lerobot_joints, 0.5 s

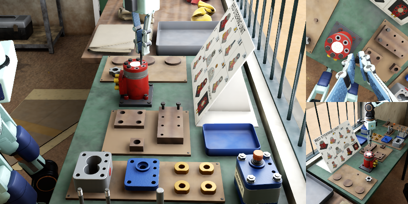R joints 6 23 6 104 -3 54 -33, 501 -10 1032, -1 0 -100, 56 -83 -1, 12. Torso joints 400. Base. Camera 314 -1095 1527, 16 83 -53, 98 -21 -2
{"j1.pos": 6.1, "j2.pos": 23.0, "j3.pos": 6.0, "j4.pos": 103.7, "j5.pos": -2.6, "j6.pos": 53.8, "j7.pos": -33.4, "grip.pos": 8, "t1.pos": 400.3, "forward.pos": 0.0, "left.pos": 0.0, "turn_left.pos": 0.0}

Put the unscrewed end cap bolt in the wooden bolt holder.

{"j1.pos": 15.0, "j2.pos": 33.7, "j3.pos": 3.9, "j4.pos": 97.3, "j5.pos": -2.8, "j6.pos": 49.3, "j7.pos": -44.3, "grip.pos": 5, "t1.pos": 400.4, "forward.pos": -0.1, "left.pos": 0.1, "turn_left.pos": 0.0}
